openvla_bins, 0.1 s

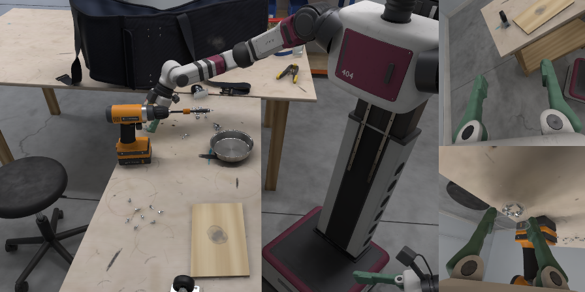R -257 -80 1304, -47 84 27, 56 52 -65, 56. L 271 300 699, -78 32 53, 32 -53 79, 100. Camera 825, 1 -77 -64

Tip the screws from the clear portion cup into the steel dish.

144 126 124 127 129 121 137 128 128 128 128 128 128 255
